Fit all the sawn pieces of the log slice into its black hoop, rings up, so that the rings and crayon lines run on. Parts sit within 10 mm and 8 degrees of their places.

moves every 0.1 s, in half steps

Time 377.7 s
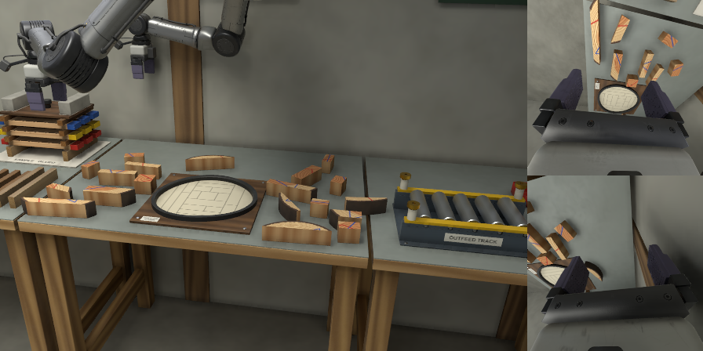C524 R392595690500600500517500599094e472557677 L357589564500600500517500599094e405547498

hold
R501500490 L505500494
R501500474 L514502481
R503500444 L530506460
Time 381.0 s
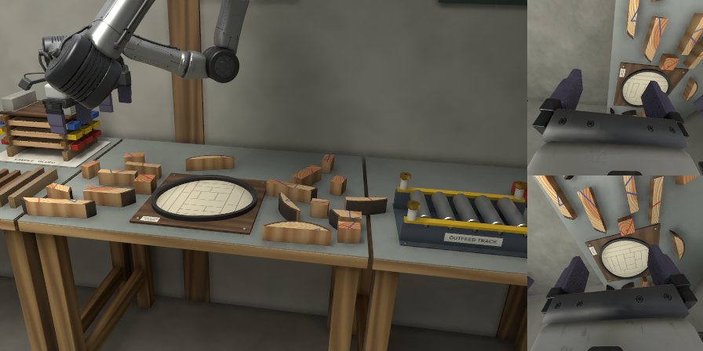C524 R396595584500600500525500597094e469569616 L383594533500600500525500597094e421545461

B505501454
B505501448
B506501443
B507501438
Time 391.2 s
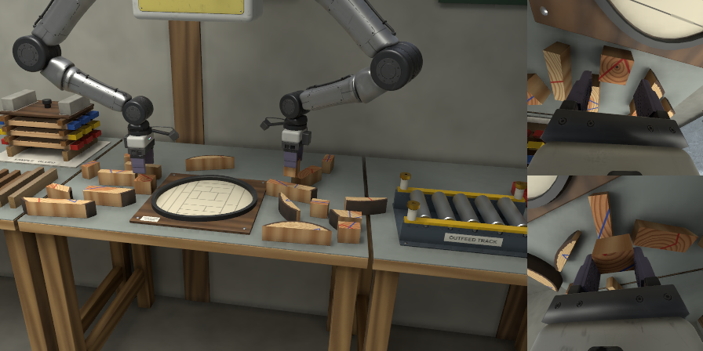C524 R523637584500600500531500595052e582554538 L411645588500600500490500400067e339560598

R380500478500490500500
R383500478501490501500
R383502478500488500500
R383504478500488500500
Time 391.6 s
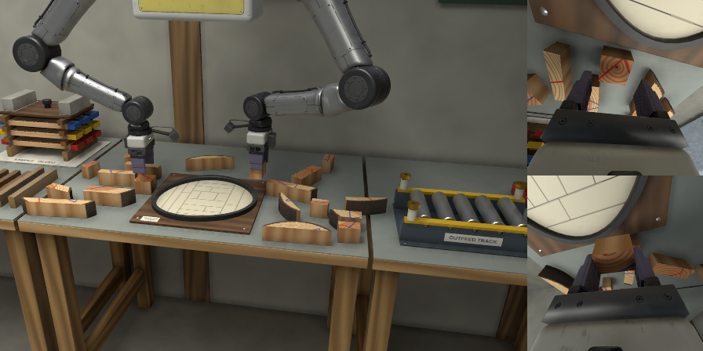C524 R497638579501600500523500597052e564566535 L411645588500600500490500400067e339560598

R384504480499490501500
R397506480499490501500
R414506485500492500500
R441504491
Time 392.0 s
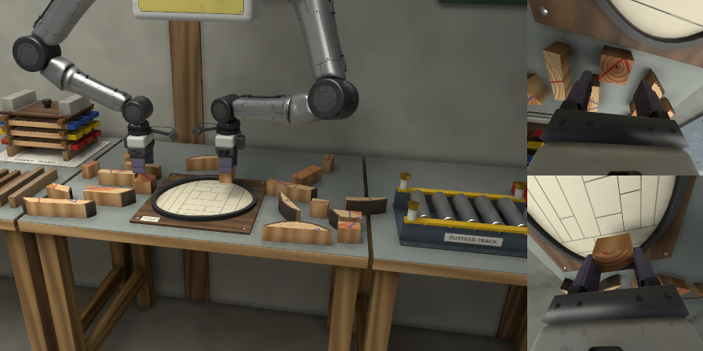C524 R476639575500600500517500599052e545574534 L411645588500600500490500400067e339560598

R468504493500498500500
R490502496
R497500500
hold
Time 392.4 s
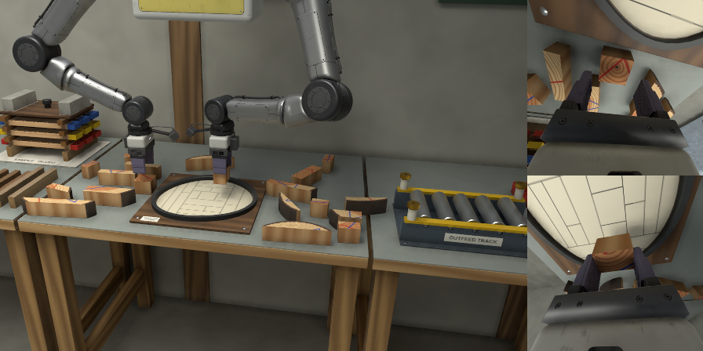C524 R473639575500600500516500599052e542575534 L411645588500600500490500400067e339560598

R500500500
R501504499500498500500 L500502500
R500520500 L500516500501502501500
R500538503500498500500 L500530500
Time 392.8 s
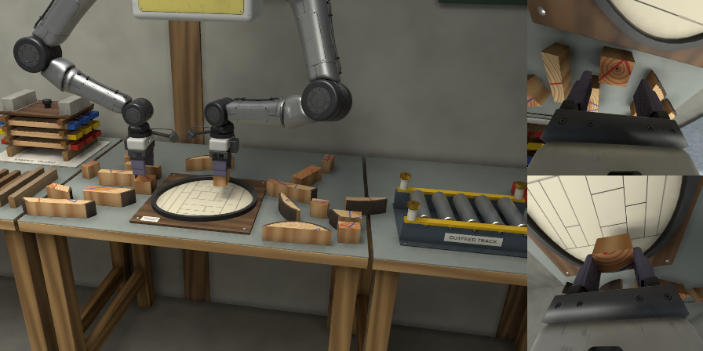C524 R473642575500600500515500599052e542575535 L411647588500600501489501401067e340560598

R501548501500498500500 L501534501500502500500
R500546500 L501532501
R499538499 L500528500
R500528500 L500524500
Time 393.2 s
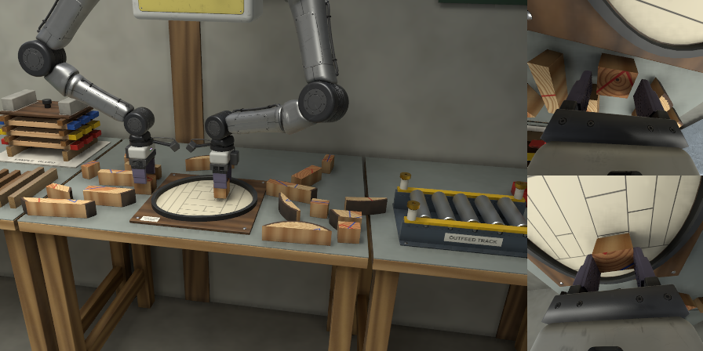C524 R473651575500600500514500599052e540577537 L411653588500600501489500401067e343563597

R500516500 L500518500
R500508500 L500512500
R500504500
hold
hold
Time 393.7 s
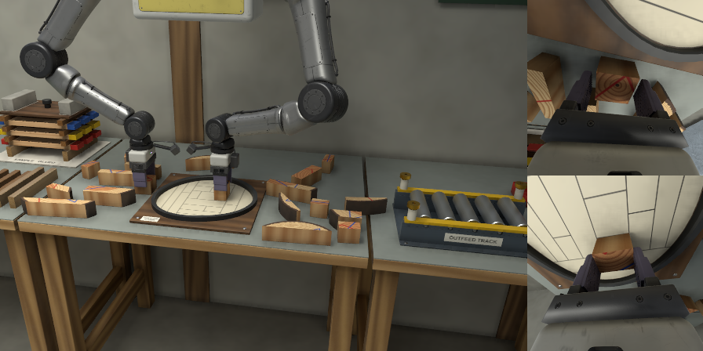C524 R473653575500600500514500599052e540577538 L411656588500600501489500401067e344564597

R500500500
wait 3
R500500500500500500510 L500500500500502500477
R500500500500500500507
hold
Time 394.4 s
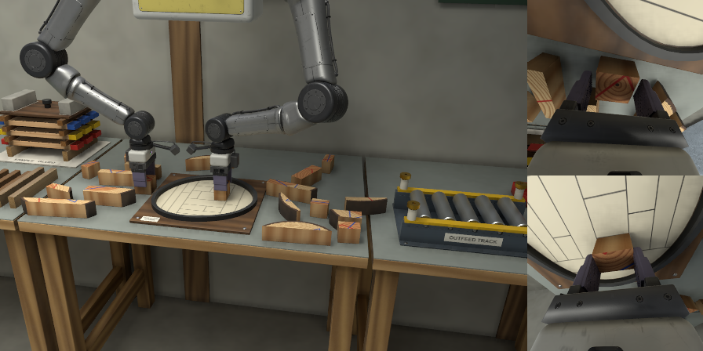C524 R473653575500600500514500599052e540577538 L411656588500600501488500401067e344564597

hold
hold
hold
R500492500 L500494500
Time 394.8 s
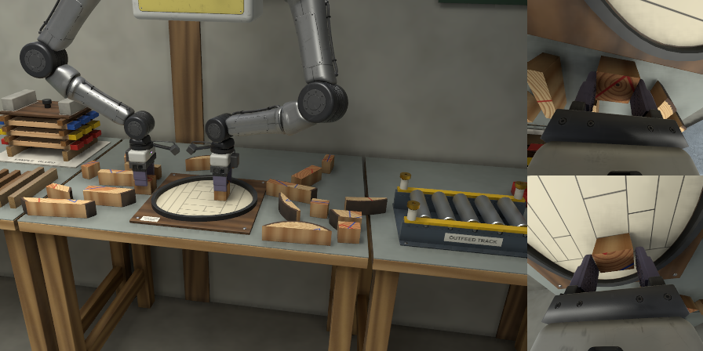C524 R473653575500600500514500599059e540577538 L411656588500600500488500401053e344564597

R500476500 L500482500
R504464501500504500494 L500462500
R515462508500514500500 L500440500499500501500
R533470517500532500500 L506432500
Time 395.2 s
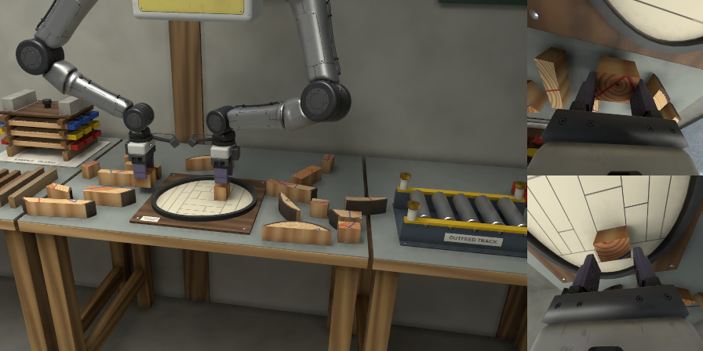C524 R474647575500600500517500599053e541576535 L411650588500600500488500401053e341561598

R558480528500552500500 L518444498
R580488537500570500500 L539462492
R593494543500584500500 L567476485
R600498547500590500500 L590486481500502500500
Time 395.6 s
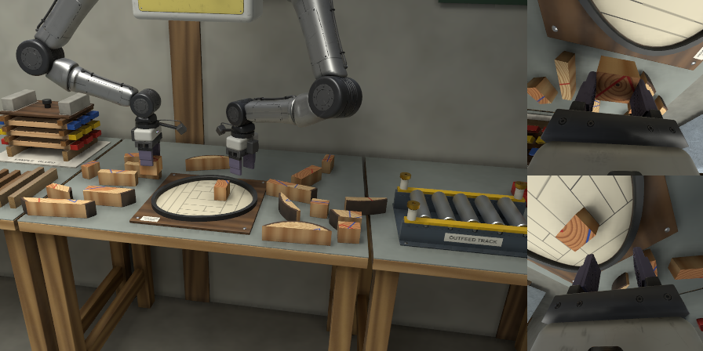C524 R488643582500600500557500582053e546571529 L417639587500600500488500401053e344564596

R603500547500590500500 L604494477500504500500e583562488
R602500548500590500500 L611498475
R600500550500592500500 L613500475500504500500
R600504547499592499500 L608502476
